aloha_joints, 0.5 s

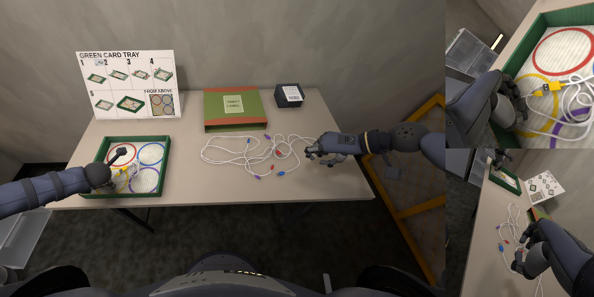R joints 54 82 -74 109 123 -41 -65, 434 -299 959, 7 16 -98, 39 90 18, 8, tips 17 30 106, 18 64 108, 6 43 74, -10 40 66, -21 39 60. L joints 42 69 -83 104 24 -75 122, 429 449 799, 0 0 -100, -44 -90 0, 5, tips 17 -33 106, 18 -62 107, 6 -43 74, -10 -40 67, -21 -39 60. Torso joints 763. Base. Head 0 54. Camera 123 0 1464, 58 0 -81, 0 -100 0
[0.741, 1.196, -1.452, 1.819, 0.426, -1.303, 2.121, 0.05, 0.017, -0.033, 0.106, 0.018, -0.062, 0.107, 0.006, -0.043, 0.074, -0.010, -0.040, 0.067, -0.021, -0.039, 0.060, 0.937, 1.439, -1.297, 1.903, 2.143, -0.722, -1.133, 0.09, 0.017, 0.030, 0.106, 0.018, 0.064, 0.108, 0.006, 0.043, 0.074, -0.010, 0.040, 0.066, -0.021, 0.039, 0.060, 0.763, 0.000, 0.000, 0.000, 0.000, 0.948]

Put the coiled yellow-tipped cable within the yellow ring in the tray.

[0.738, 1.192, -1.453, 1.812, 0.422, -1.298, 2.123, 0.00, 0.017, -0.037, 0.106, 0.018, -0.057, 0.108, 0.006, -0.043, 0.074, -0.010, -0.040, 0.067, -0.021, -0.039, 0.059, 0.937, 1.438, -1.297, 1.902, 2.142, -0.722, -1.132, 0.08, 0.018, 0.031, 0.107, 0.018, 0.064, 0.107, 0.006, 0.043, 0.074, -0.010, 0.041, 0.065, -0.021, 0.040, 0.060, 0.762, 0.000, 0.000, 0.000, 0.001, 0.948]
